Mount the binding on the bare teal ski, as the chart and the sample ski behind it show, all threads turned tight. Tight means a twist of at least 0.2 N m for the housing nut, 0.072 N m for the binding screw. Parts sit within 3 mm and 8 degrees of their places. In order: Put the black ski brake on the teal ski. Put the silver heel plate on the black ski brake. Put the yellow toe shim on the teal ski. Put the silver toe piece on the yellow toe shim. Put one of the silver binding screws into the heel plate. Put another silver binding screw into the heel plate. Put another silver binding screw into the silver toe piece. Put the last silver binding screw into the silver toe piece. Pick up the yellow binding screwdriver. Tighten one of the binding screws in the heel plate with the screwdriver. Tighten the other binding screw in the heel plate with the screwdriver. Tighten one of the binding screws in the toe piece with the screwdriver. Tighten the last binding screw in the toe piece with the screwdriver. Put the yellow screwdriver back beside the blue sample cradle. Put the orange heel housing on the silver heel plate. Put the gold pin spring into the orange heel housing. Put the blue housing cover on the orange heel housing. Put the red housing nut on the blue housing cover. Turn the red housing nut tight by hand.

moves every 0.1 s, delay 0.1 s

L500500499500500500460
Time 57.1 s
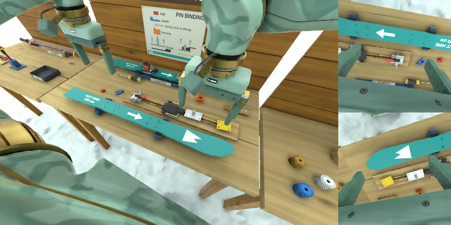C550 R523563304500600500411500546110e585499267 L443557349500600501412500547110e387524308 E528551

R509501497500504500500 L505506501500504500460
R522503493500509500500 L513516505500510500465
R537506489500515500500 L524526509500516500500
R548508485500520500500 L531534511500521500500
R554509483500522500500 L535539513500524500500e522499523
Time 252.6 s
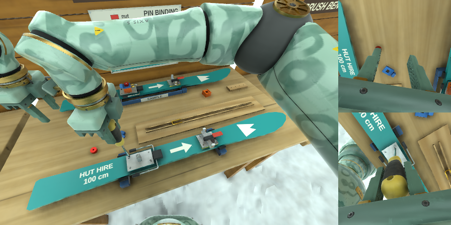C548 R464573296500600500479500598033e537516302 L405579321500600500499500600046e368541259 E500549

R501499499500441500500
R501499499500441500500e500497499
R501499499500442500500
R501500499499442500500
R501500499499442500500
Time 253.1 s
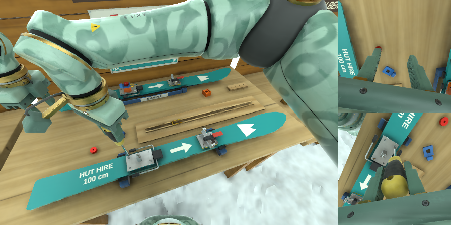C548 R465573296500600500403500523033e537512301 L405579321500600500499500600046e368540259 E500549

R501500499500446500500
R501500500501466500500
R501500500500488500500
hold
R500499499
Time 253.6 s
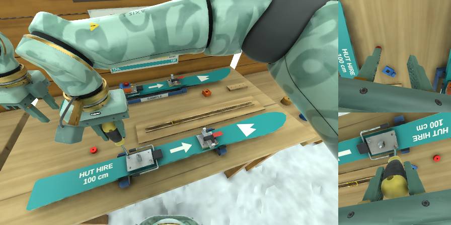C548 R465573296500600500404500471033e537511300 L405579321500600500499500600046e368540259 E500549

R500499499
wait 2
R500498500
R501498498
R501499495
R501500495
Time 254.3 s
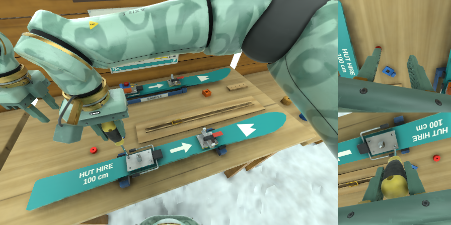C548 R465573295500600500404500471033e537511300 L405579321500600500499500600046e368540259 E500549

hold
hold
hold
R500503499
R500506499501504500500
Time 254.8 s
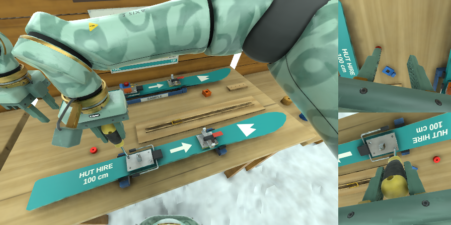C548 R465574294500600500404500471033e537511300 L405579321500600500499500600046e368540259 E500549

R499504499501524500500
R498502500500546500500e497508502
R497502501500557500500
R498502502500559500500
R498502502500559500500
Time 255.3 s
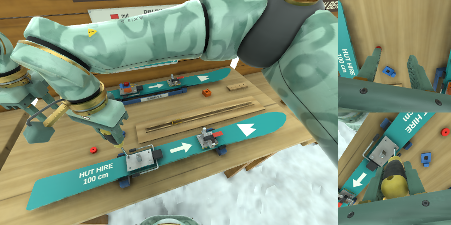C548 R464574295500600500419500559033e536514301 L405579321500600500499500600046e368540259 E500549

R499502502500560500500
R500502503500559500500e499511503
R501502503500559499500
R501502503500559499500
R502502502500559499500
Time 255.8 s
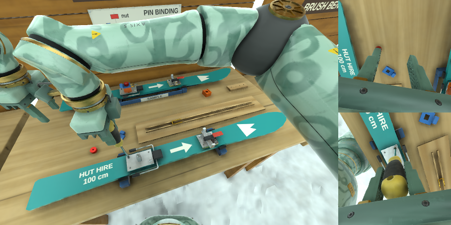C548 R463574296499600500506500600033e536518302 L405579321500600500499500600046e368540259 E500549

R503502501500560499500
R504502500499560499500
R504502500499559499500e500512503
R503502499499559499500e499515503
R503502498498559499500
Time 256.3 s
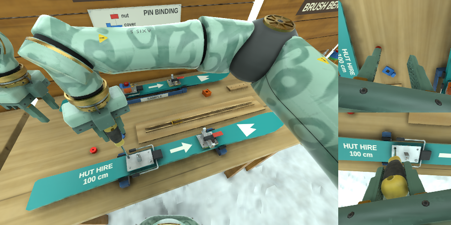C548 R464574297500600502593500537033e537523304 L405579321500600500499500600046e368540259 E500549

R503503497498559500500
R503503497498559500500
R502503497498559500500
R501503496498559500500
R500503496498559501500e499520502
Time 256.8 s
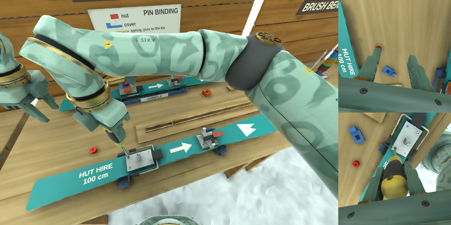C548 R466574297501600502574501433033e537528304 L405579321500600500499500600046e368540259 E500549

R499503497498559501500e497522501
R499502497498555501500
R499499498499534502500
R499495498499508502500
R499495499499478502500
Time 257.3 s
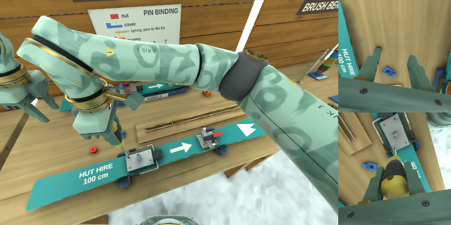C548 R466573296501600500511500401033e536533304 L405579321500600500499500600046e368540259 E500549

R499497500499454501500
R500499501500443500500
R500499501500442500500
R499499501500442500500
R499499500500442501500e501491499
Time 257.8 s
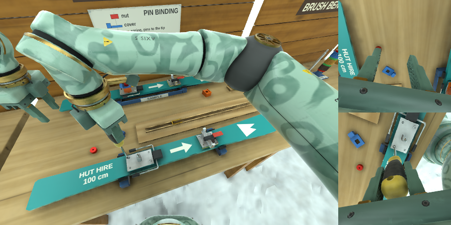C548 R465573296500600500590500456033e537525304 L405579321500600500499500600046e368540259 E500549

R499499500500442501500
R500499500500442500500
R500499499500441500500
R499499499500442500500
R499499499500442500500e499493498
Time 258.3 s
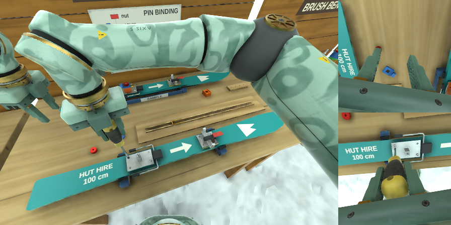C548 R465573296500600500571500570033e537520303 L405579321500600500499500600046e368540259 E500549

R500499499500442500500
R500499499499441500500
R500499499499441500500
R500499498500442501500
R501499498500442501500
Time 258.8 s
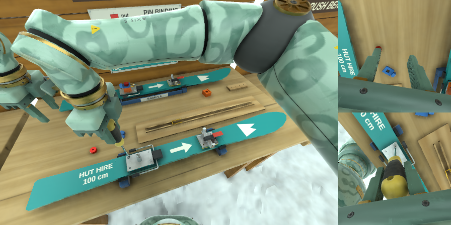C548 R464573296500600500468500595033e537515302 L405579321500600500499500600046e368540259 E500549

R501499499500442500500e501496499
R501499499500442500500
R501499499500441500500
R501500500500441500500
R501500499500442500500
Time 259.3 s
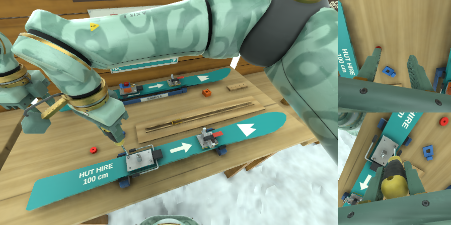C548 R465573296500600500403500523033e537512301 L405579321500600500499500600046e368540259 E500549

R501500499500446500500
R501500500500466500500
hold
hold
R500500499500500500500
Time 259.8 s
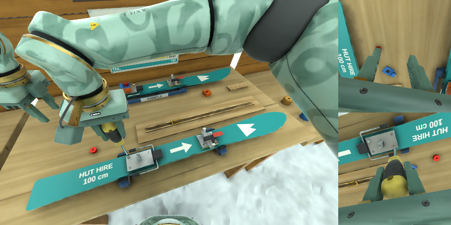C548 R465573295500600500404500471033e537511300 L405579321500600500499500600046e368540259 E500549

hold
R500499499
R500498499
R501498498
R502499496
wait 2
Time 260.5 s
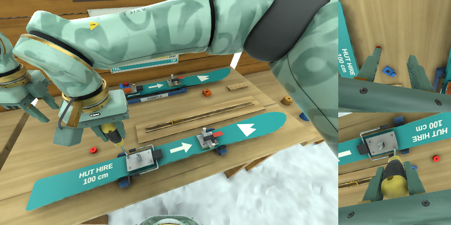C548 R465573294500600500404500471033e538510300 L405579321500600500499500600046e368540259 E500549

hold
R500503500
R500506500500503500500
R499505499500524500500e498507502
R498502499500547499500e497509502
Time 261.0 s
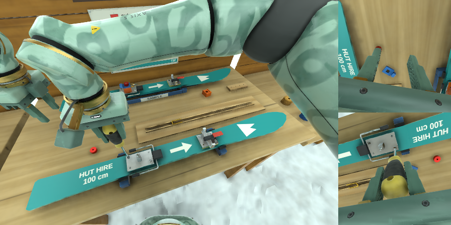C548 R465574295500600500401500486033e537512301 L405579321500600500499500600046e368540259 E500549

R497502500500557500500
R497502501499559500500
R498502502500559500500
R498502502500559500500
R499502502500559500500
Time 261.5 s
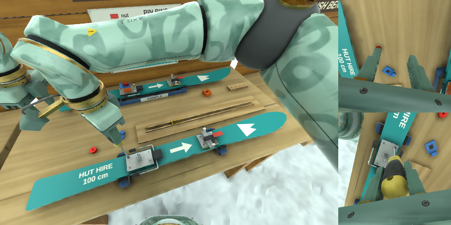C548 R464574295500600500434500575033e536515301 L405579321500600500499500600046e368540259 E500549

R499502503500559500500e500511503
R500502503500559500500
R501502503501560500500
R502502502501560500500
R502502502500559500500
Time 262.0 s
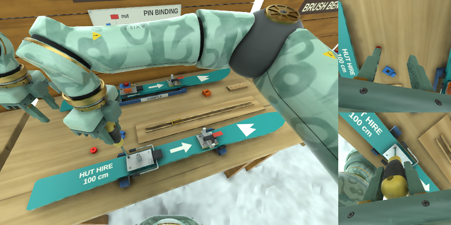C548 R464574297500600500549500587033e536519303 L405579321500600500499500600046e368541259 E500549

R503502502500559500500e501514504
R503502502500559500500
R504502501500560500500
R504503500500559500500
R503503499500559500500
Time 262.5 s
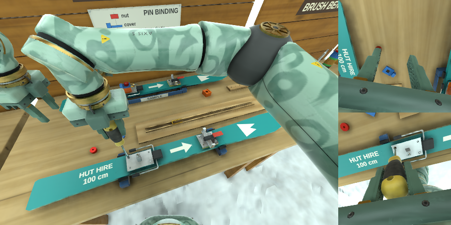C548 R465574298499600500600501504033e537525304 L405579321500600500499500600046e368540259 E500549

R503503499500559499500
R503503498500559499500e500517502
R503503498500559499500
R502503497500559500500
R502502497500556500500
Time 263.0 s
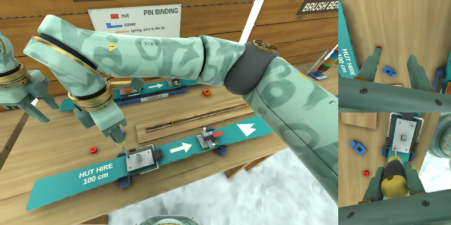C548 R466574297500600500548500412033e537532305 L405579321500600500499500600046e368540259 E500549

R501499498500535500500
R501495500499508500500
R500495501500477500500
R500497502500453500500
R499499502500444500500e501488499
